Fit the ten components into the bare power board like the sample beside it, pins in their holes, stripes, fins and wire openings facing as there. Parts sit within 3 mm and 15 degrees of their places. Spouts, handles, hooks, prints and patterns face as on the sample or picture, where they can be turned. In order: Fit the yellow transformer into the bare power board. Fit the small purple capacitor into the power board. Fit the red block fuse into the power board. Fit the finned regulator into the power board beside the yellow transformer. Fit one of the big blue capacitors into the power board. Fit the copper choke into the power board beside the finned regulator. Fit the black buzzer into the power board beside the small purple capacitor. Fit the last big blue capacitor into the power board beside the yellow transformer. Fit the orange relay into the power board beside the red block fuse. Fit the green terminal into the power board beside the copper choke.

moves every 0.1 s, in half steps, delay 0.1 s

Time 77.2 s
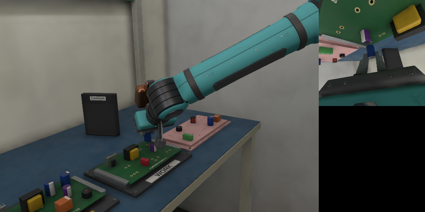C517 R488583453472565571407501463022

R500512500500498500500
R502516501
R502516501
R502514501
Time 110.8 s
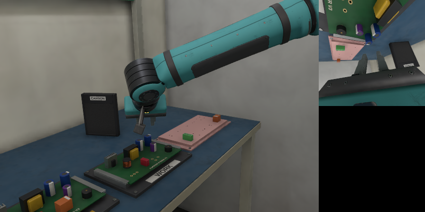C517 R492573453497571571400500497028

R605492588500534500500
R607496589500534500500
R605498588500534500500
R606498587502534498500
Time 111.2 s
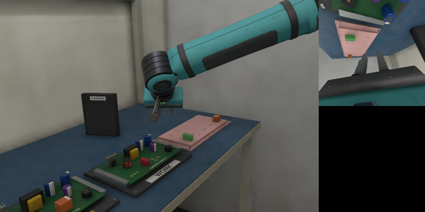C517 R508572467510571570401499515028

R607498587502534500500
R608498588502536500500
R607498589500536500500
R607498589499536498500
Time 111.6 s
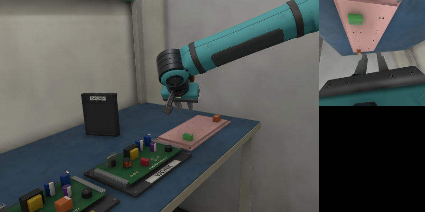C517 R525572481523571567406499534028

R606498587499534498500
R605500586502534499500
R602510584502532499500
R593524577502530499500
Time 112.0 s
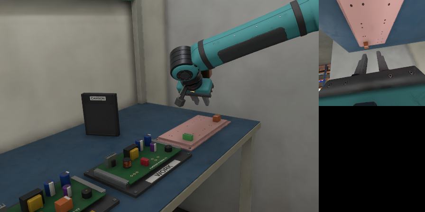C517 R542572495536571561414500551028

R572544559502524499500
R550558539502516499500
R527556520
R512542509
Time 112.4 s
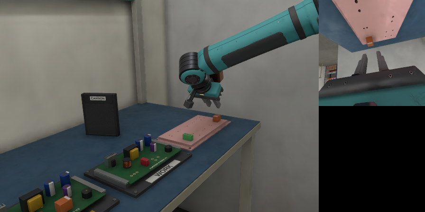C517 R551581504543570557420500560028

R504522502
hold
hold
hold
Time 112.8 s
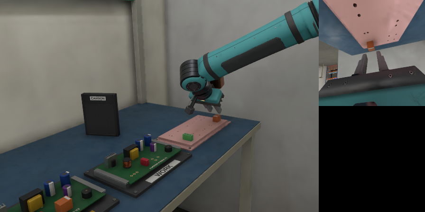C517 R552584504543570557420500560028

hold
hold
R500498497
hold
R499498496
R500498497
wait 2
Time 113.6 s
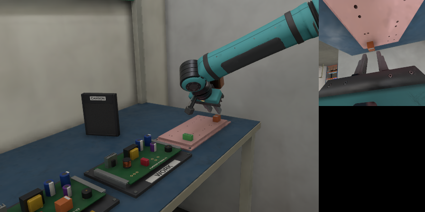C517 R552584504543570557420500560028

R505502504
R509506508
R514514515
R516520518
R514526519
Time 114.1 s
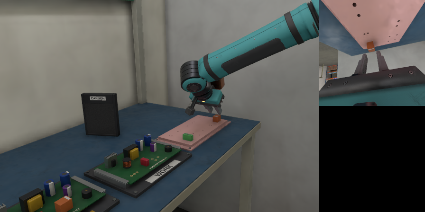C517 R553585505543570557420500560028

R512530516
R510526510
R505520504
R503510500
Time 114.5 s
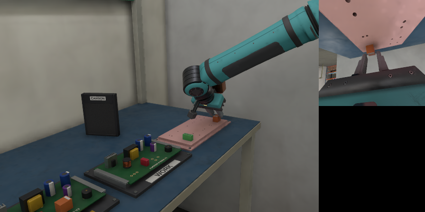C517 R555590508543570557420500560028

hold
hold
hold
R502498499500500500493
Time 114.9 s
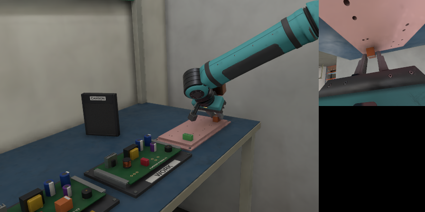C517 R555591508543570557420500560028

hold
hold
R502496499500500500493
hold
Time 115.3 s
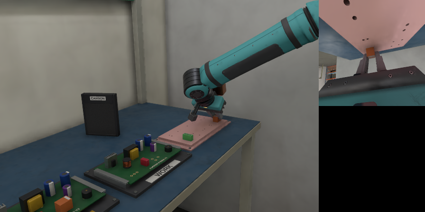C517 R555591508543570557420500560020

R502496499500500500493
R502496499500500500504
R500484497
R499470496500496500500
R487456482500482500500
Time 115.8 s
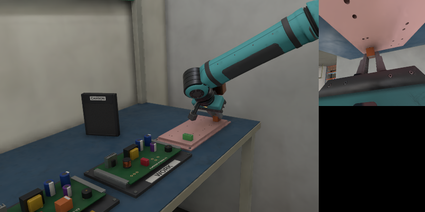C517 R555589508543570557420500560020

R476452468500462500500
R461458449500442500500
R452466436501428502500
R445476430501420502500
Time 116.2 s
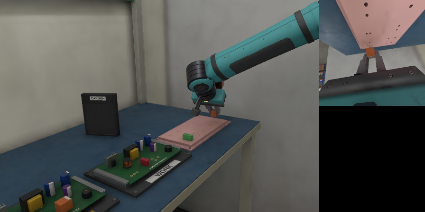C517 R549583502527570566407501537020

R442484426501416502500
R442490425499414502500
R442494424498414502500
R441494424498414502500
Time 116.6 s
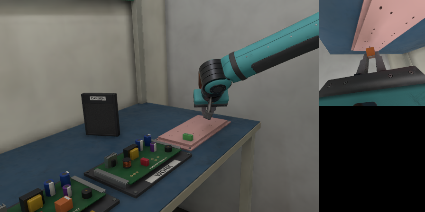C517 R540581490494570571400500492020

R440496423500414502500
R440498422500412502500
R442498422499414502500
R446498426499420502500
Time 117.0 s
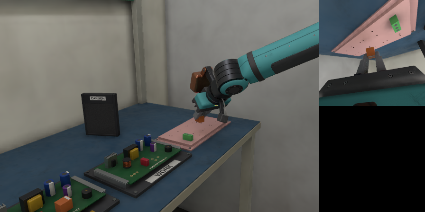C517 R530581478462570560415500447020

R451496431499426502500
R458496441499434502500
R463496447499440501500
R464498452500446503500
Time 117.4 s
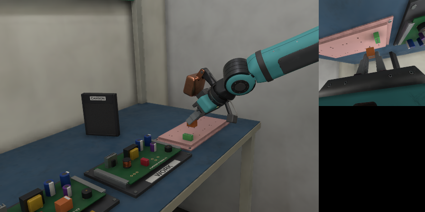C517 R523581467443571541442500419020

R466498453500448503500
R467498454499450503500
R467498454498448501500
R466498452498446501500
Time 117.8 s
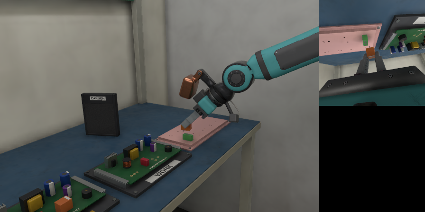C517 R517581460433570524467500406020

R462498446500440500500
R456496435501432502500
R450494428500424502500
R447496425498418502500
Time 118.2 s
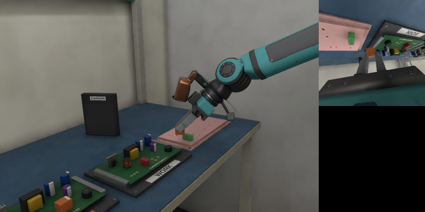C517 R510581451429571499501500400020

R447496421498414502500
R448498421498414502500
R449500423498414501500
R451504426497418501500
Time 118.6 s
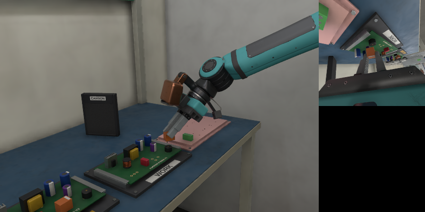C517 R502581438437570467546500411020

R458506433498426499500
R464508442498436499500
R475512455498452499500
R484518473499470499500
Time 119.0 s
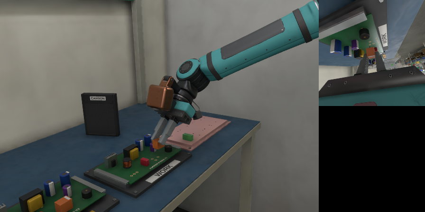C517 R495582428453570446576500434020

R494520487
R501512494500494500500
hold
R502500499
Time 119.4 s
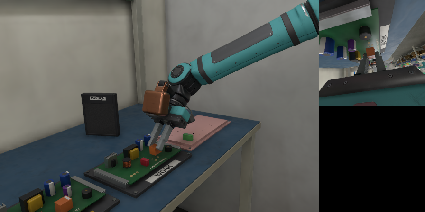C517 R494585427457570443580500440020

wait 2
R500502500
R501508502500500503500
R503514500
R503518500
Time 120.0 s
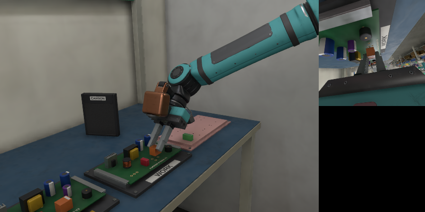C517 R494586427457570443580500440020

R502516499
R500514500
hold
R502504499
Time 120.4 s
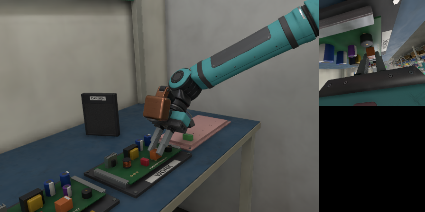C517 R494589427456569443580500440020

hold
hold
R502502499502500499519
hold
hold
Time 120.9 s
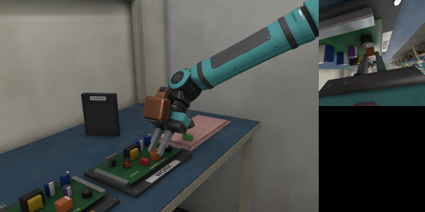C517 R494589427457570443580500440039

hold
R503488500
R504476502
R515462516
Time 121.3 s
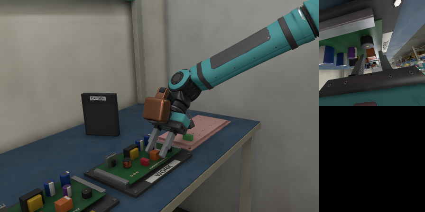C517 R494589427457570443580500440039

R532450539
R551450567
R566458588
R576474600
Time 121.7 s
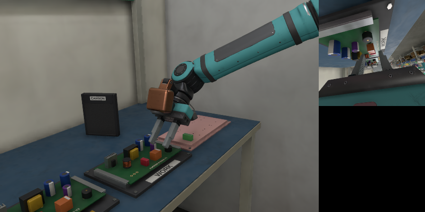C517 R499582434457570443580500440039

R583486606
R584496607
R584504607
R576510600
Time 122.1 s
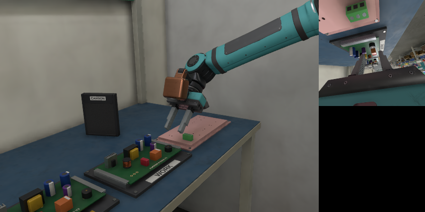C517 R512580451456570443580501440039

R567516588
R551522567
R534524542
R519520521
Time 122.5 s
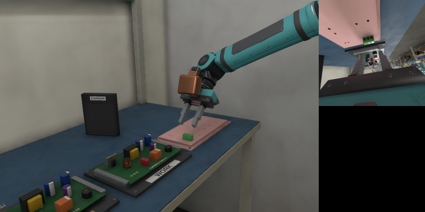C517 R522582464456570443580500440039

hold
R504504502
R502500499500498500500
hold
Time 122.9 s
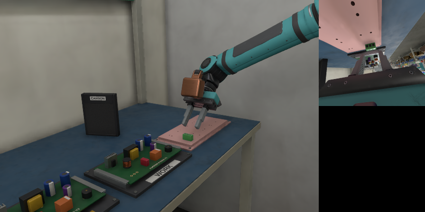C517 R523585466457570443580500440039

hold
R498502494
R496506491
R491514484
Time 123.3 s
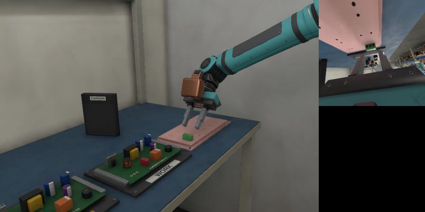C517 R523585466457570443580500440039

R486520481
R486526481
R490530483
R493526488
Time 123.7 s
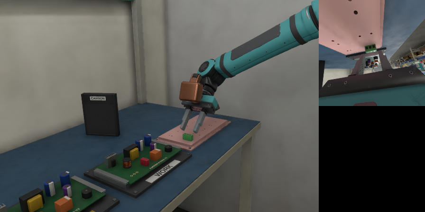C517 R521589464457570443580500440039

R497518492
hold
R502504499
R502500499
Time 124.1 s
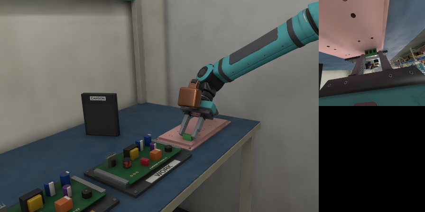C517 R520592462457570443580500440039

hold
hold
R502498499502502499493
hold
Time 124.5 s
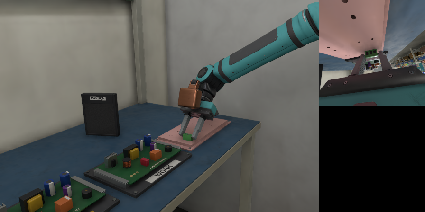C517 R520592463457570443580500440033

R502498499500500500493
hold
R502494499500500500493
R500484497500500500504
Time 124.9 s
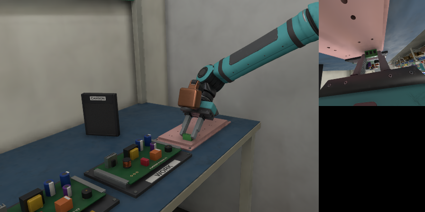C517 R520592463457570443580500440032

R498468494500502500500
R488452481500514500500
R474442462500530500500
R454444437500550500500
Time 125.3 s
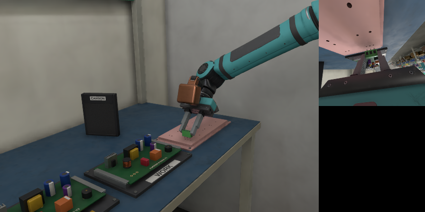C517 R519586461454570445576499435032

R439454416501566502500
R430468403501578501500
R426478398500582503500
R431488403501580503500
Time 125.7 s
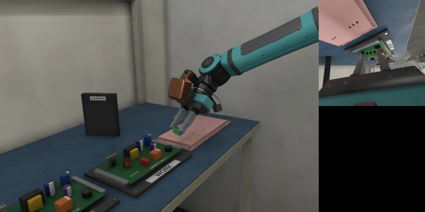C517 R508581447437571467546500411032

R434494410501576503500
R443496420501566503500
R452494431501556502500
R459494441500546502500
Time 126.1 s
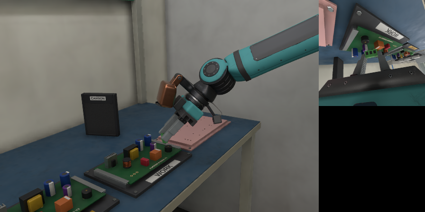C517 R498580433430571494509500400032

R464496449500540502500
R469498453500536502500
R471498457500534502500
R473498458500532502500
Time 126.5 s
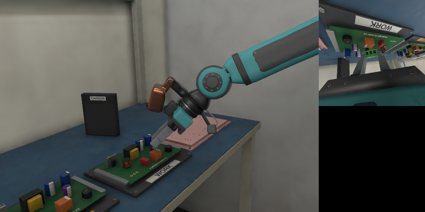C517 R493580426430571509487500401032

R473498459500532502500
R471500458500534502500
R467502454500540502500
R461506446500546500500
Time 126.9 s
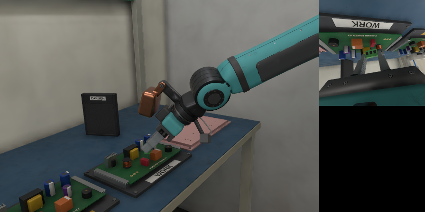C517 R488581419432570522469500405032

R458510442501548502500
R461514445501546502500
R467518454502540504500
R478520469501528502500
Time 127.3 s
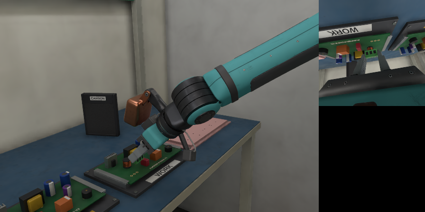C517 R481583410440570539446501416032

R489520483
R497512492500508500500
hold
hold
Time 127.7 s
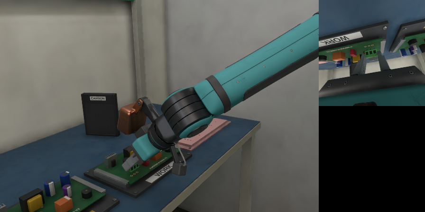C517 R480586407443570543440501420032

hold
R501498502
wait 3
R502498503
hold
hold
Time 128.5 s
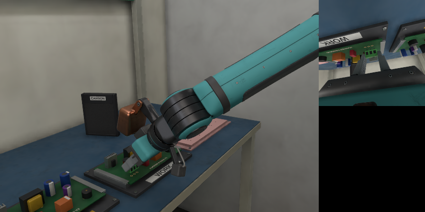C517 R479587407443570543440501420032

R504496502
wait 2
R503502500
R503506500
R503512500497500500500
